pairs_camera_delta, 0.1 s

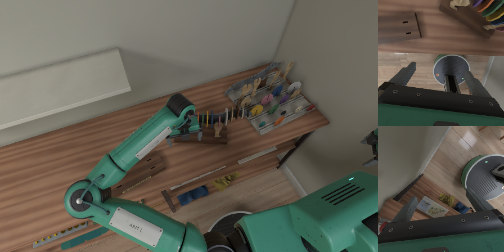R 793 120 880, 4 56 83, -37 78 -51, 110. L -17 58 792, 4 56 83, 97 -21 9, 110. Base. Camera 994, -4 -55 -83

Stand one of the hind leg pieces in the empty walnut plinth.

R: position x=-1 y=+1 z=+2 rotation rx=+0.0 ry=+1.4 rz=+2.1 | L: position x=+0 y=+0 z=+1 rotation rx=+0.0 ry=+0.0 rz=-0.1
